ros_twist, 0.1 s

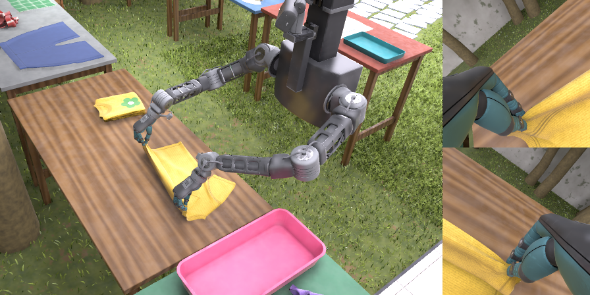R 612 -389 88, 0 0 -100, 99 -14 0, 0, tips 15 39 125, 22 52 126, 3 50 125, -13 47 121. L 667 31 85, -1 1 -100, -99 13 1, 0, tips 16 -36 126, 21 -51 126, 8 -51 126, -12 -47 122. Base. Camera 1296 1011 1335, -49 -60 -63, -80 59 6

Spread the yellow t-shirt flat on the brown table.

right_twist: {linear: {x: 0.084, y: -0.014, z: -0.076}, angular: {x: 0.00, y: 0.00, z: 0.00}}
right_gripper: {position: 0.000}
right_thumb: {thumb_x: 0.000, thumb_y: 0.000, thumb_z: 0.000}
right_index: {index_x: 0.000, index_y: 0.000, index_z: 0.000}
right_middle: {middle_x: 0.000, middle_y: 0.000, middle_z: 0.000}
right_ring: {ring_x: 0.000, ring_y: 0.000, ring_z: 0.000}
left_twist: {linear: {x: 0.083, y: -0.012, z: -0.081}, angular: {x: 0.00, y: 0.00, z: 0.00}}
left_gripper: {position: 0.000}
left_thumb: {thumb_x: 0.000, thumb_y: 0.000, thumb_z: 0.000}
left_index: {index_x: 0.000, index_y: 0.000, index_z: 0.000}
left_middle: {middle_x: 0.000, middle_y: 0.000, middle_z: 0.000}
left_ring: {ring_x: 0.000, ring_y: 0.000, ring_z: 0.000}
cmd_vel: {linear: {x: 0.000, y: 0.000}, angular: {z: 0.00}}
